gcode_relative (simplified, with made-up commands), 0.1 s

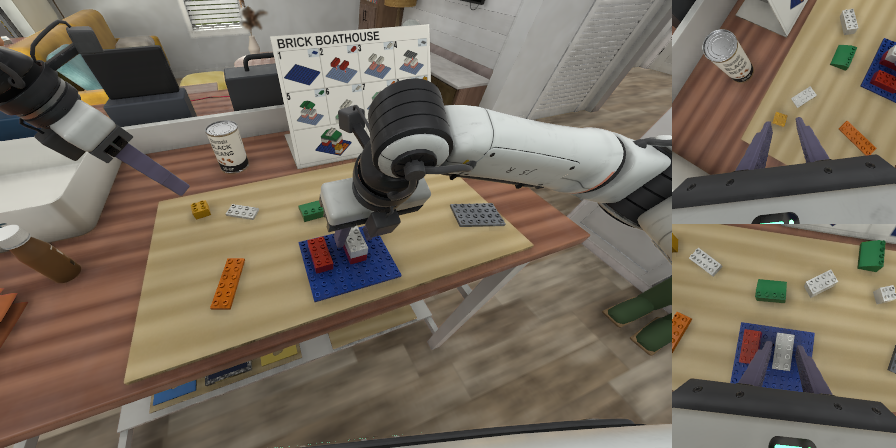R 424 -61 57, 34 8 -94, 22 -97 0, 44. L 527 264 119, 29 -26 -92, -65 -76 1, 44. Base. Camera 148 -6 403, 66 -5 -75, -8 -100 0

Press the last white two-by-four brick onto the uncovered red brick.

G4 P0
